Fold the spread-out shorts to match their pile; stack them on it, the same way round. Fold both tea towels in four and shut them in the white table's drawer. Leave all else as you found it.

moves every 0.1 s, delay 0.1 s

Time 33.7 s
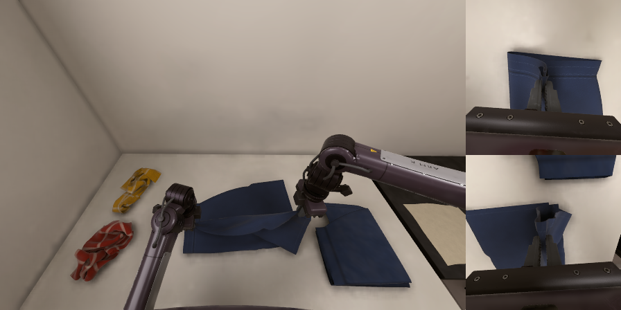C546 R560641317500600500505500400009e619559277 L461664314500600500495500600006e446626226 E500546

Re499501502 Le503517506
R499500499e499501502 Le503514506
Re499501501 Le502512506
Re499501501 Le502510505
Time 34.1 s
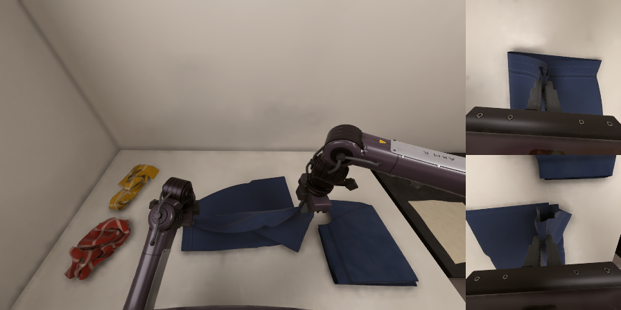C546 R560634317500600500505500400009e619552277 L461657314500600500495500600006e447627228 E500546

L500500499
hold
hold
L499501499
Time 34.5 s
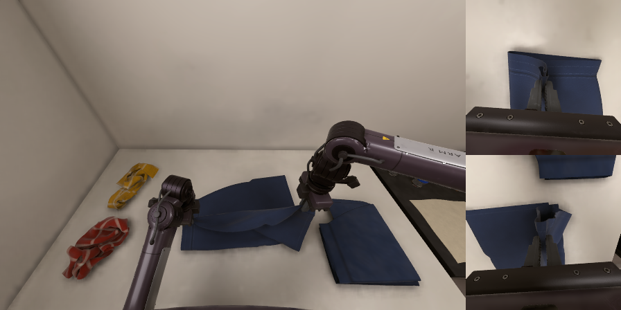C546 R560632317500600500505500400009e619550277 L461655314500600500495500600006e448627229 E500546

hold
hold
hold
R499503503 L499501500
R499507509e495499507 L498502502
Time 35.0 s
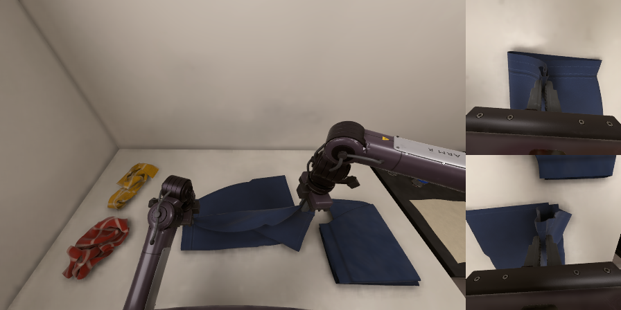C546 R560633317500600500505500400009e619550277 L461655314500600500495500600006e448627229 E500546

R498511515e492495511 L498504504
R498514519e489494514 L498506505
R498515520e488494515 L498506505
R498515520e487494515 L498506505
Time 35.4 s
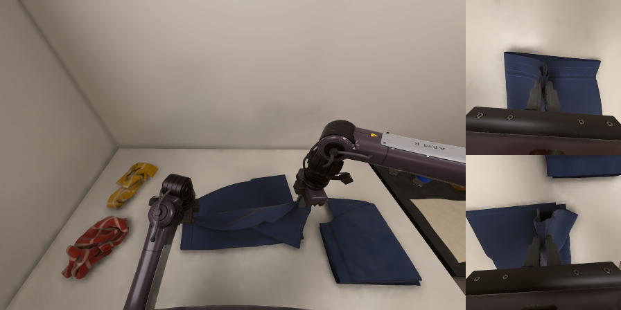C546 R560637323500600499505499400009e615548281 L461656316500600500495500600006e448627230 E500546

R498515520e485496516 L498506504
R499515520e487500514 L499505504
R499515521e485504515 L499505505
R498515520 L498506505
